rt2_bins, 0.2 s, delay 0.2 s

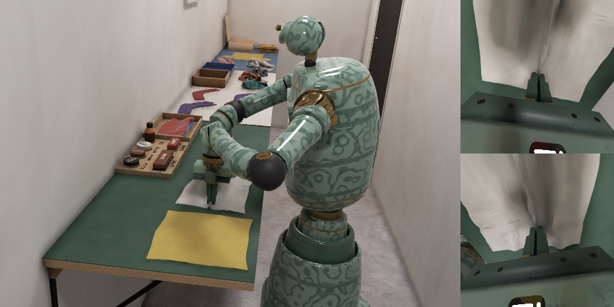R 382 112 13, 0 1 -100, 100 -4 0, 2. L 387 279 13, 0 0 -100, -100 5 0, 2. Base. Camera 229 1556 674, 8 -93 -36, -99 -11 6

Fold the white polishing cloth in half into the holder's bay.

0 128 128 143 128 128 128 254 128 127 142 128 128 128 250 128 128 128
